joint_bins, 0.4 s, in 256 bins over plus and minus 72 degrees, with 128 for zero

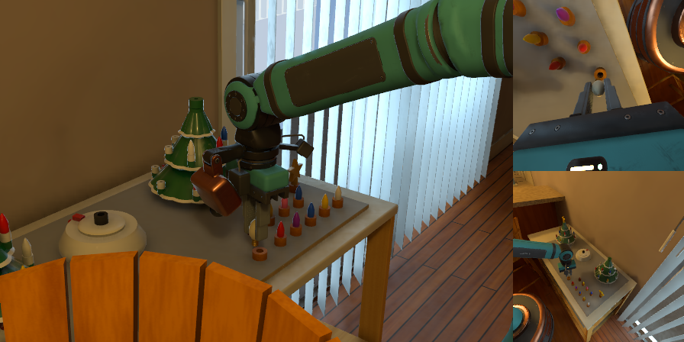R joints -5 -6 122 0 64 -85, 554 43 63, 0 0 -100, -100 0 0, 21. Camera -260 656 613, 73 -55 -40, -59 -80 2

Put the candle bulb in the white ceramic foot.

119 137 115 129 133 93 33
